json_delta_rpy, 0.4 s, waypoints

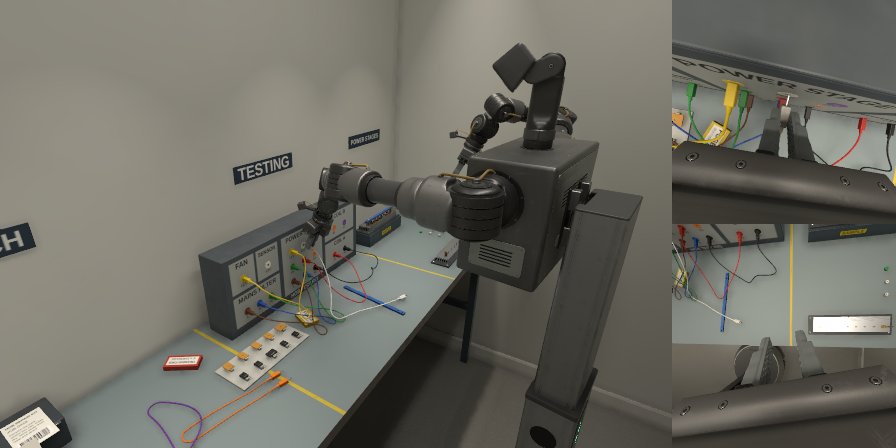R 428 -396 413, 38 20 -90, 34 -94 -6, 30. L 733 82 205, 44 6 -90, 12 -99 0, 11. Base. Camera -230 964 807, 64 -68 -37, -73 -68 -2

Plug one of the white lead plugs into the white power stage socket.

{"right": {"position": {"x": 7.1, "y": 0.0, "z": -2.6}, "rotation": {"roll": 0.0, "pitch": 0.3, "yaw": 0.0}}, "left": {"position": {"x": 18.9, "y": 2.9, "z": -0.6}, "rotation": {"roll": -0.3, "pitch": -1.8, "yaw": 0.5}, "grip": 0.00}, "base": {"forward": -0.2, "left": 0.0, "turn_left": 0.0}}
